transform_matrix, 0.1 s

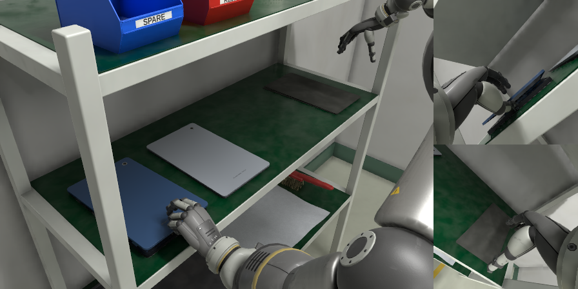R 469 -272 166, 0 0 -100, 100 0 0, 81, tips 13 -10 103, 18 89 104, 3 90 105, -11 90 102, -24 88 86. L 466 435 33, 87 4 -49, -49 7 -87, 25, tips 12 -20 104, 20 -60 104, 5 -55 105, -8 -35 52, -18 -33 47. Camera 58 773 565, 56 -61 -56, -74 -68 1
right matrix: 0.000 1.000 0.000 0.469 1.000 0.000 0.000 -0.272 0.000 0.000 -1.000 0.166; gripper: 0.081; thumb: 0.013 -0.010 0.103; index: 0.018 0.089 0.104; middle: 0.003 0.090 0.105; ring: -0.011 0.090 0.102; little: -0.024 0.088 0.086
left matrix: 0.003 -0.491 0.871 0.466 -0.997 0.068 0.042 0.435 -0.080 -0.869 -0.489 0.033; gripper: 0.025; thumb: 0.012 -0.020 0.104; index: 0.020 -0.060 0.104; middle: 0.005 -0.055 0.105; ring: -0.008 -0.035 0.052; little: -0.018 -0.033 0.047

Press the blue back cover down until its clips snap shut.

right matrix: 0.000 1.000 -0.001 0.469 1.000 0.000 -0.001 -0.272 -0.001 -0.001 -1.000 0.166
left matrix: 0.003 -0.491 0.871 0.455 -0.997 0.068 0.042 0.435 -0.080 -0.868 -0.490 0.033; thumb: 0.012 -0.019 0.104; index: 0.020 -0.058 0.105; middle: 0.005 -0.056 0.105; ring: -0.008 -0.034 0.055; little: -0.018 -0.034 0.047
